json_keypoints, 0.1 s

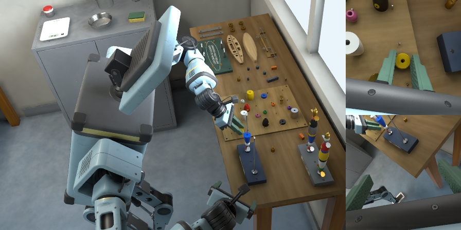R 418 -277 1071, 27 75 -60, 83 -50 -26, 110. L 473 165 886, 61 -15 -78, -25 -97 -1, 24. Base. Camera 392 -972 2126, -12 71 -70, 99 1 -15
{"right": {"points": [386.4, -366.7, 1143.0, 364.8, -244.0, 1087.3, 472.2, -309.1, 1053.9]}, "left": {"points": [400.2, 182.3, 980.0, 467.5, 143.3, 886.0, 478.6, 186.3, 886.6]}, "base": [0.0, 0.0, 0.000]}

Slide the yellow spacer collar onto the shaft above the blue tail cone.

{"right": {"points": [386.3, -366.4, 1143.2, 364.6, -243.7, 1087.5, 472.1, -308.8, 1054.1]}, "left": {"points": [400.2, 182.3, 986.1, 468.0, 145.1, 892.0, 478.2, 184.4, 892.6]}, "base": [0.0, 0.2, 0.000]}
